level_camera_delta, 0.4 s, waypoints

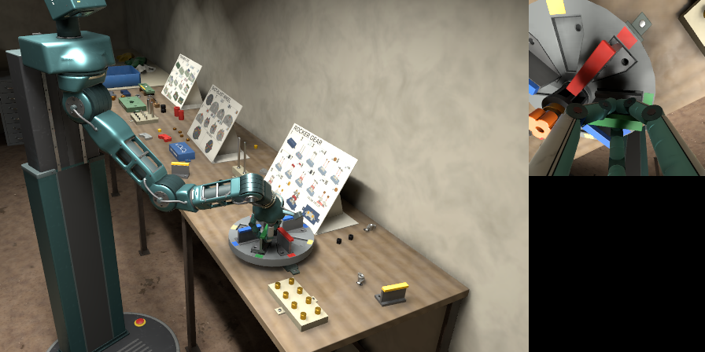R 32 786 1231, -2 98 21, -75 12 -65, 3, tips 0 -8 152, 3 2 151, -15 9 152. Base. Camera 878, 1 42 91, 100 -3 0

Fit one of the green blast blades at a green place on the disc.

R500510499500502501520t500522485i474485477m530483478 B500500500
